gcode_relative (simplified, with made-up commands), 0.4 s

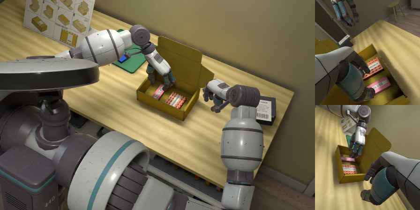R 667 -225 1008, 11 14 -98, 61 77 18, 29, tips 22 33 153, 30 83 155, 6 83 154. L 723 52 914, 0 0 -100, -1 100 0, 45, tips 21 -25 153, 30 -91 155, 6 -91 154. Base. Camera -307 -491 2206, 55 29 -78, 50 -87 3

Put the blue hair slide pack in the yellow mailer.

T1 G91 G1 X0.0 Y0.0 Z0.0 A0.0 B0.0 C0.0 S29.3
T2 G91 G1 X2.2 Y18.0 Z40.4 A0.6 B-0.6 C3.5 S61.5
T2 M100 (thumb) 0.1 9.4 0.0
T2 M100 (index) 0.1 -8.8 0.1
T2 M100 (middle) 0.0 -9.0 0.5
